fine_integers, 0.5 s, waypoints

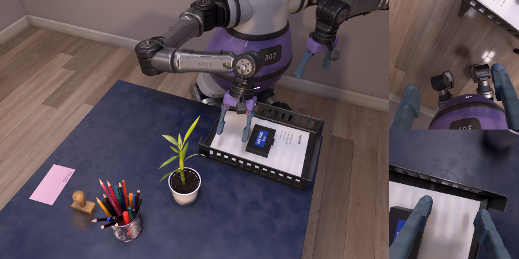R 543 -380 104, 27 -27 -93, -71 -70 0, 62. L 439 -32 158, 0 0 -100, 0 -100 0, 100. Camera 1071 -725 807, -62 26 -74, 39 92 0
54322,-37997,10414,27190,-11421,5338,6169,43904,-3210,15814,31407,15,32,10000

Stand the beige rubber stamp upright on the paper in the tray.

50793,-57104,11027,25784,-10750,8157,6169,43890,-3214,15843,31412,4,39,10000
